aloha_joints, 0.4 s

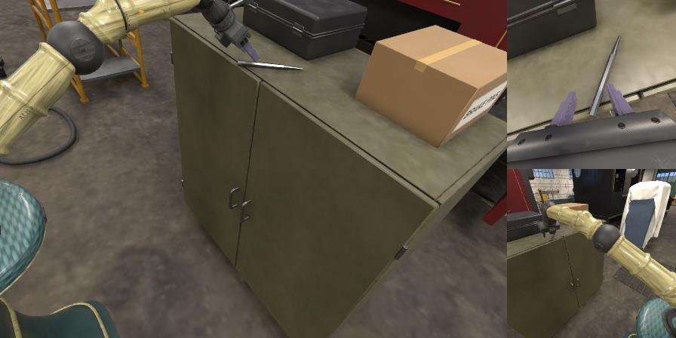R joints -16 54 -23 31 9 55 14, 842 92 1202, 67 -9 -74, -13 -99 0, 56. Torso joints 689. Camera 273 -586 1577, 50 52 -69, 78 -62 11
[-0.275, 0.951, -0.398, 0.542, 0.155, 0.954, 0.242, 0.51, 0.689]

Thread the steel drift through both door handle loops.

[-0.272, 0.949, -0.395, 0.556, 0.157, 0.939, 0.236, 0.51, 0.689]
